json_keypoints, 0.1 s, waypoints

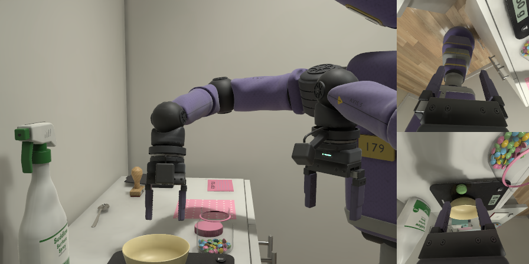R 357 -286 88, 21 21 -95, -75 66 -2, 48. L 226 -27 142, 0 0 -100, 0 -100 0, 68. Camera 795 326 352, -64 -76 -15, -76 65 0
{"right": {"points": [331.4, -311.6, 202.8, 382.2, -308.5, 88.9, 331.3, -263.4, 87.7]}, "left": {"points": [226.0, -27.0, 261.9, 225.8, -70.8, 141.8, 225.8, 17.2, 142.0]}}

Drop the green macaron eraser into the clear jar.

{"right": {"points": [335.9, -310.3, 200.7, 386.0, -308.9, 86.5, 338.3, -260.4, 86.4]}, "left": {"points": [225.5, -26.8, 262.6, 225.4, -70.7, 142.6, 225.3, 17.3, 142.7]}}
